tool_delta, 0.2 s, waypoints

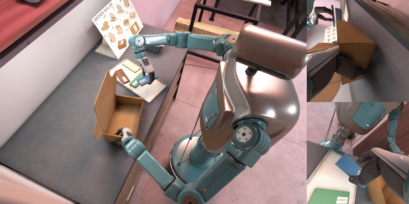R 8 855 739, -4 100 -3, 58 0 -82, 44, tips 15 18 124, 21 77 125, 4 77 126. L -138 934 386, -66 75 5, -9 -2 -100, 4, tips 15 -32 124, 22 -51 125, 5 -52 125. Base. Camera 957, 4 83 55, 100 -5 0

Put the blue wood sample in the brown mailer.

R485497495501500512485t501527493i500484497m500488497 L500500500500500500496t503474490i497518491m500507497
